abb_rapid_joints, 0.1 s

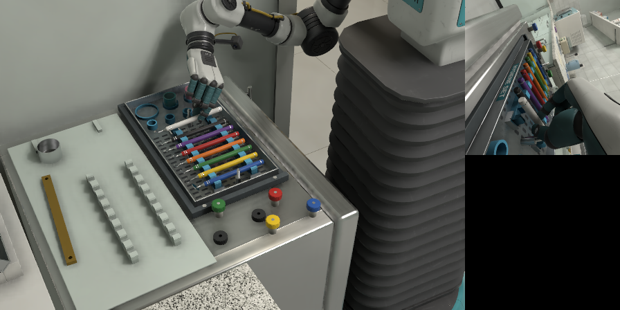R joints 14 18 112 69 -85 -81, 485 -138 43, 48 28 -83, -9 96 27, 0, tips 15 36 125, 16 58 126, 6 44 67, -10 42 59, -22 40 54. Torso joints 344. Base. Camera 851 901 901, -29 -69 -67, -91 40 -1
MoveAbsJ [14.0,17.5,112.5,69.4,-84.6,-81.0], vmax, fine, tool0;
g_MoveTo 0.2;
Set_thumb [14.8,35.7,124.7];
Set_index [15.8,57.5,125.6];
Set_middle [6.4,44.3,66.9];
Set_ring [-10.3,42.1,59.2];
Set_little [-21.6,40.2,53.5];
Set_torso [344.1];
Set_base [0.0,0.0,0.0];

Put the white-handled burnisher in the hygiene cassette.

MoveAbsJ [13.3,17.8,112.3,69.7,-83.0,-82.5], vmax, fine, tool0;
g_MoveTo 0.0;
Set_thumb [15.4,42.5,122.7];
Set_index [16.6,51.3,123.6];
Set_middle [6.3,44.1,67.3];
Set_ring [-10.5,42.3,59.1];
Set_little [-20.8,40.2,54.2];
Set_base [0.0,-0.1,0.0];
